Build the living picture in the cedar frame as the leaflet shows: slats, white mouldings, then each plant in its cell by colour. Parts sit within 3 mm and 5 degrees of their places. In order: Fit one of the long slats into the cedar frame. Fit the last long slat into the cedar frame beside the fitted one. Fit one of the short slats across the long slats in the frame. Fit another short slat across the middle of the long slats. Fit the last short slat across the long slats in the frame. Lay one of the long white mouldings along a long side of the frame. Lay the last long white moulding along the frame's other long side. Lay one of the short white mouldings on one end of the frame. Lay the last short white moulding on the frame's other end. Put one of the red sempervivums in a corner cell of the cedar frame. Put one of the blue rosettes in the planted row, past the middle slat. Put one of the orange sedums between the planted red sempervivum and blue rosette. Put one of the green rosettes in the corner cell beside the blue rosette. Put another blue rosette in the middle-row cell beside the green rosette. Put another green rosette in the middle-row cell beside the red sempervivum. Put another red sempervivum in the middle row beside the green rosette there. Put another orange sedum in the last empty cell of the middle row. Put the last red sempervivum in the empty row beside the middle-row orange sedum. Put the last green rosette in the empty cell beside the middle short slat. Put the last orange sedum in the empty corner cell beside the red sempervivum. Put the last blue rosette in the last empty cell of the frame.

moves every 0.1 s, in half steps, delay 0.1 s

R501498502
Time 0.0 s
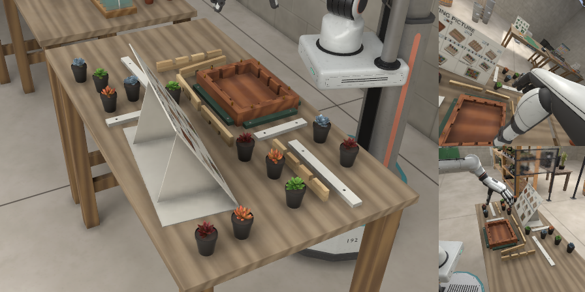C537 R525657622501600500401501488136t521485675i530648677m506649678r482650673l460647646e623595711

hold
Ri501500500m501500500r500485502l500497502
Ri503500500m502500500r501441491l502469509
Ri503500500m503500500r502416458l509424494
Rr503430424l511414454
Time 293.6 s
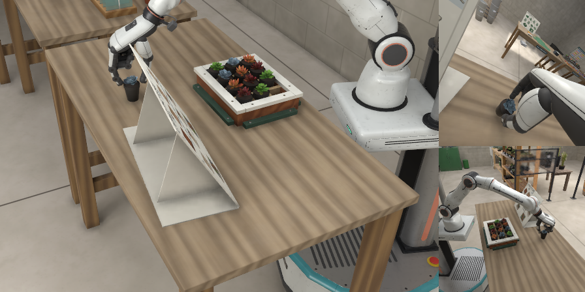C537 R439714613500600499403500478029t521531677i522601679m509562605r486557594l470555584e569620619

Rt501503499i500496499m500500499r500500499l500500499
Rt500505499i500495499m500500496r500500496l500500497
Rt500506499i500494499m500499495l501500496
Rm500500495r500500496l501501496
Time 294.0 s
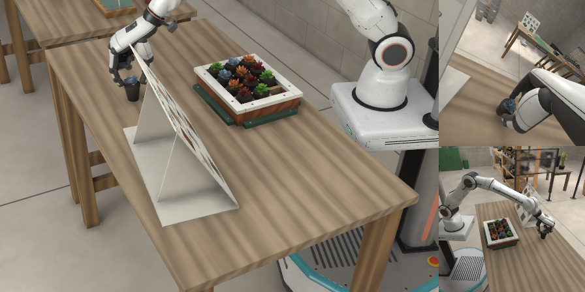C537 R439715613500600499403500478027t521532676i522599678m509562603r486557592l470556582e569620619

Rm500500495r500500496l501501496
Rm500500496r500500496
Rm500500496r500501496l500501497
hold
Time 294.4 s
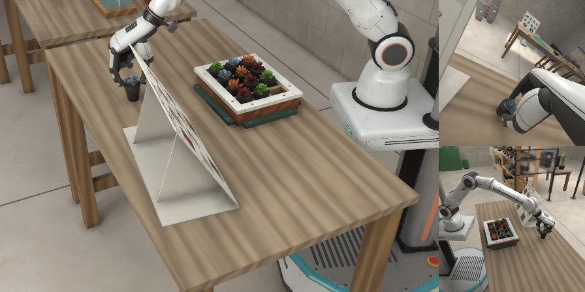C537 R439715613500600499403500478027t521532676i521598678m509561597r486557587l470557578e569620619

Rm500501498r500502498
hold
hold
R504482501
R506464500
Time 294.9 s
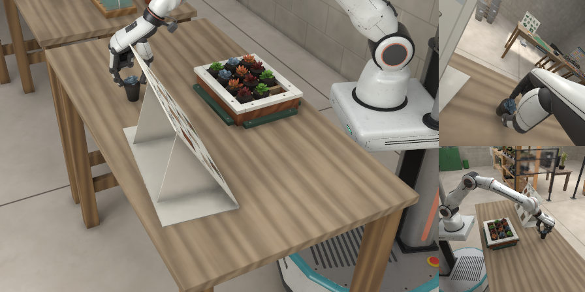C537 R439715613500600499403500478027t521532676i521598678m509562594r486559584l470557576e569620619

R519444500500496500500
R535434498500490500500
R563438497500484500500
R587448494499478498500
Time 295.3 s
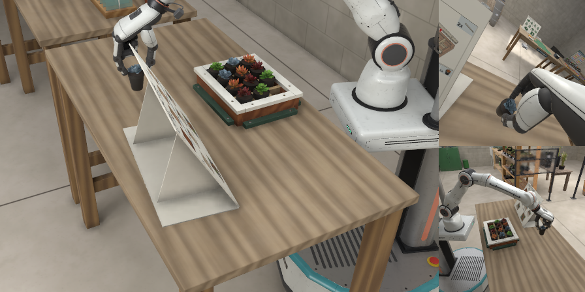C537 R444703612500600499404499473027t521532676i521598678m509562594r486559584l470557576e574616619

R599458492499474498500
R601460491499472498500
R602462493499472496500
R602462493499472496500
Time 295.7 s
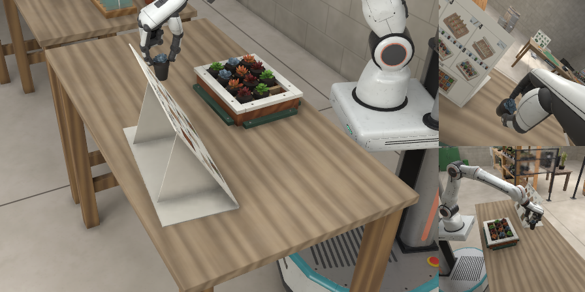C537 R465694611499600499411499455027t521532676i521598678m509562594r486559584l470557576e591605619

R601464491499472496500
R601464491501472496500
R602464493501472496500
R604462493499472496500
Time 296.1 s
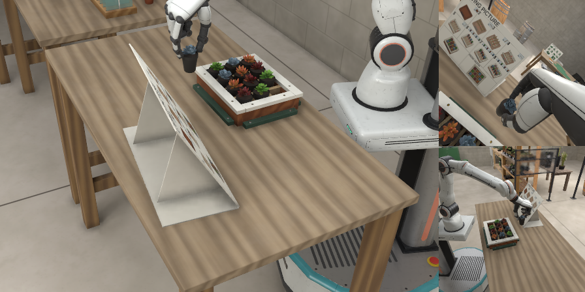C537 R487686610499600500422499438027t521532676i521598678m509562594r486559584l470557576e607598618

R604466493499472496500
R603470491499472496500
R604480493500472494500
R608488493500472494500
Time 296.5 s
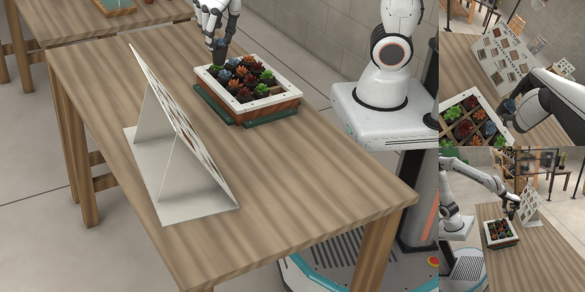C537 R509680608498600499436498423027t521532676i521598678m509562594r486559584l470557576e624595616

R607496491501470496500
R607500491501470496500
R605510492498472494500
R600522494498472494500
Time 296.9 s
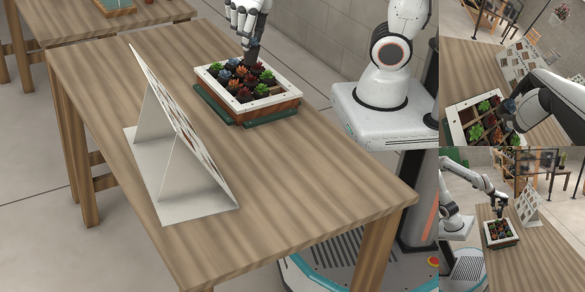C537 R532679607498600499453498411027t521532676i521598678m509562594r486559584l470557576e640595612

R586546492501474496500
R570566494501480496500t499505499i501495499r499501499
R544572497500488494500
R522564501501494496500
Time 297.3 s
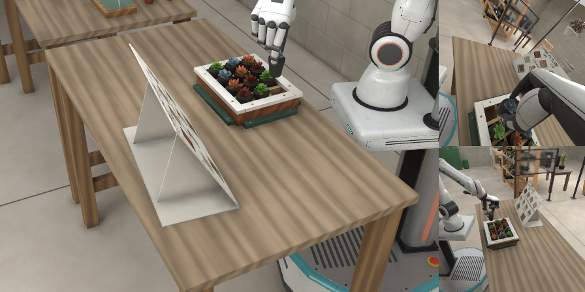C537 R549690606498600499469498405027t521532676i521598678m509562594r486559584l469557576e649597608

R509546501
R504526501499498498500
hold
hold
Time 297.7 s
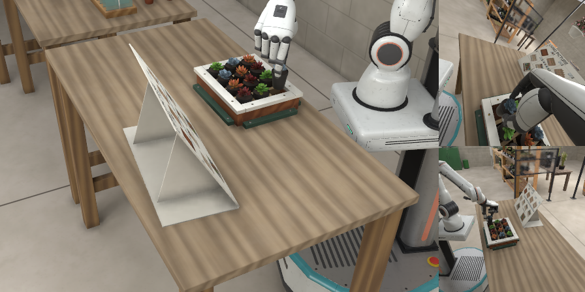C537 R551699606500600499471499404027t520532676i522598678m509562594r485559584l469557576e646596609

hold
hold
R500500500
R498500501
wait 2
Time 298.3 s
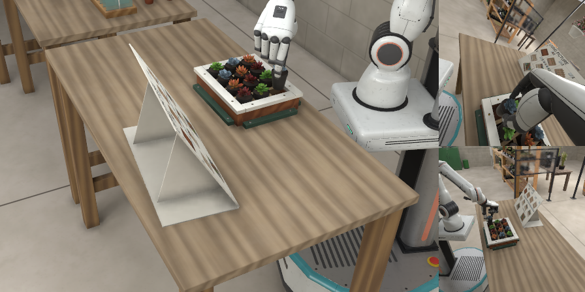C537 R551699606500600499471499404027t520532676i522598678m509562594r485559584l469557576e646596609

Rt501505499
hold
R500502500
R500514500
R500528500497502499500
R500538500
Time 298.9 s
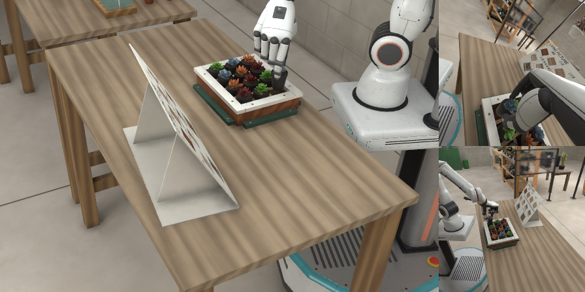C537 R551700606500600499471499404027t520532676i522598678m509562594r485559584l469557576e645596610

R500540500
R502536499
R500530500
R500520500
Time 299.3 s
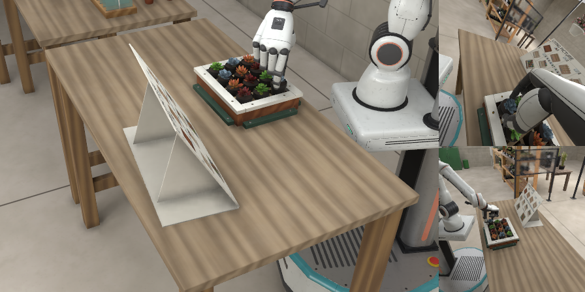C537 R551709605501600498470498405027t520532676i522598678m509562594r485559584l469557576e640595611

R500512500
R503504501
hold
Rt502505500
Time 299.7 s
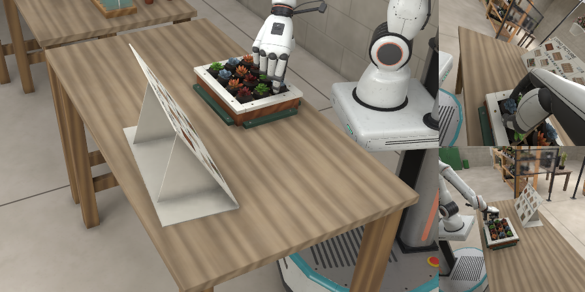C537 R551712605501600498470498405027t520532676i522598678m509562594r485559584l469557576e639595612

hold
Rt501504500i500496499
Rt500501500i500499500
R500498500t500499500i500501500
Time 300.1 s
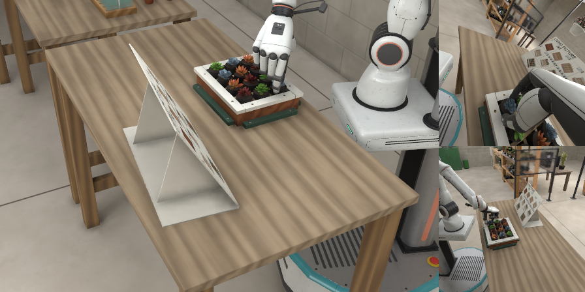C537 R551711605501600498470498405027t520532676i521599678m509562594r485559584l469557576e639595612

Rt500498500
R500494500t500498500i500502500
R501482502t500497500i500502500
R501464502t500494500i500507500m500500502r500499502l500500501
R500440500t500490500i500511500m500499506l501498503
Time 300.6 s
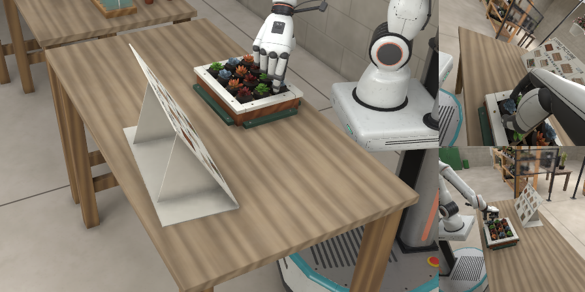C537 R551710605501600498470498405031t520530677i521601678m509562594r485559584l469557576e640595611

R500420500t501493500m500499508r500501505l501498506
R500402500m500500507r500501505l501499506
R500396500m499501505r500501504l500500505
R500406500r500500503
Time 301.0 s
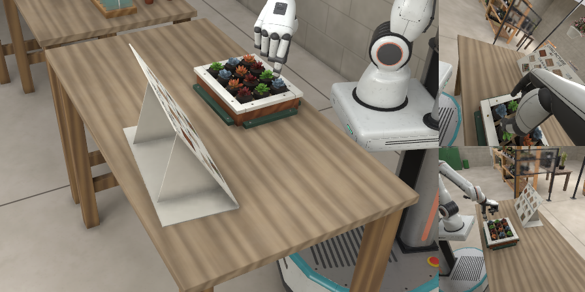C537 R551693606500600498470498405044t521521677i521612678m509561602r486559589l470555582e648596608

R500424500r500499502
R498450501m500500501l501500501
R498472501r500499501
R500488500r500499501
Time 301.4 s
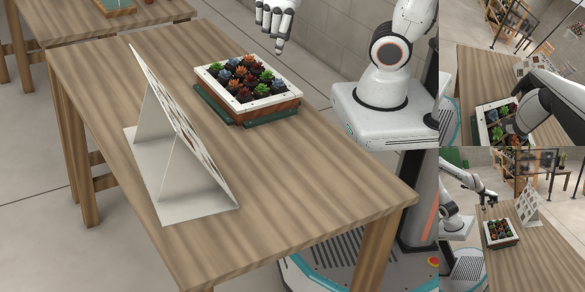C537 R551677605500600498470498405045t521521676i521612678m508562605r486559592l469556584e652597607

Rr500499501
Rr500499501
hold
hold
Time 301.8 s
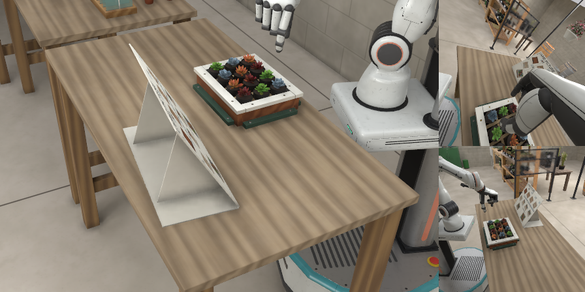C537 R551676605501600498470498405045t521521676i521612678m509562605r486558593l470556585e652597607

hold
hold
hold
hold
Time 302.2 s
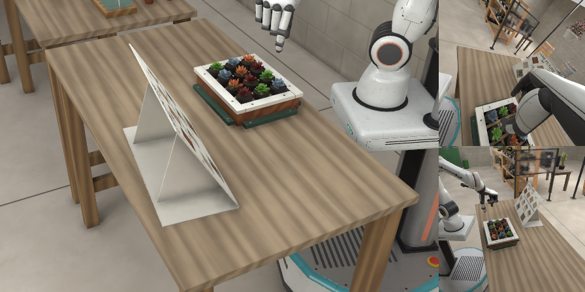C537 R551676605501600498470498405045t521521676i521612678m509562605r486557594l470556585e652597607

hold
hold
hold
hold
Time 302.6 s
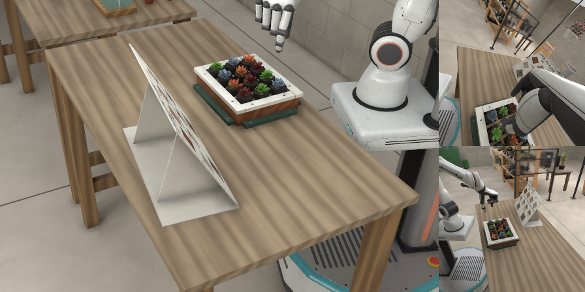C537 R551676605501600498470498405045t521521676i521612678m509562605r486557594l470556585e652597607

done
